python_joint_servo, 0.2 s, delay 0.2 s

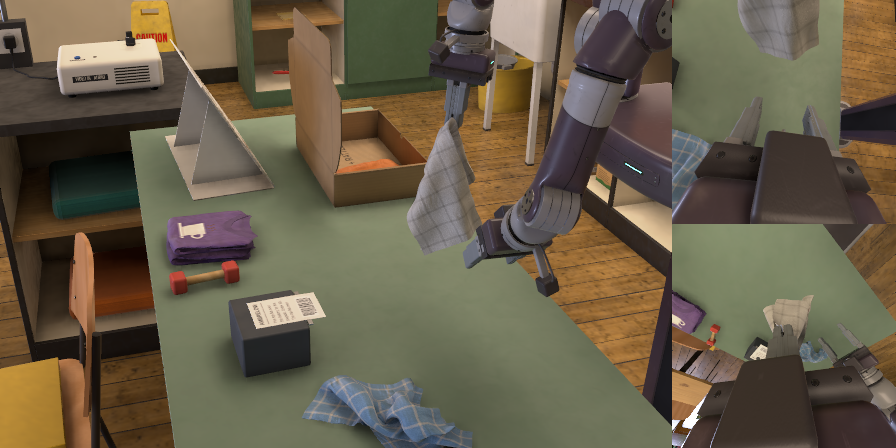R joints -20 2 30 96 -2 48 151, 414 -68 331, 8 0 -100, -77 64 -7, 2. L joints 12 30 39 93 64 49 -161, 413 109 165, 3 -69 -72, -100 0 -4, 60. Torso joints 811. Base. Camera 924 1137 815, -22 -86 -47, -97 25 -1
right.servo_j([-0.348, 0.035, 0.516, 1.669, -0.043, 0.842, 2.635])
right.gripper.move(0.002)
left.servo_j([0.213, 0.527, 0.684, 1.631, 1.124, 0.861, -2.805])
left.gripper.move(0.060)
torso.move(0.811)
base.move(0.000, 0.000, 0.000)

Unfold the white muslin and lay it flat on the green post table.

right.servo_j([-0.347, 0.051, 0.511, 1.654, -0.051, 0.845, 2.549])
right.gripper.move(0.006)
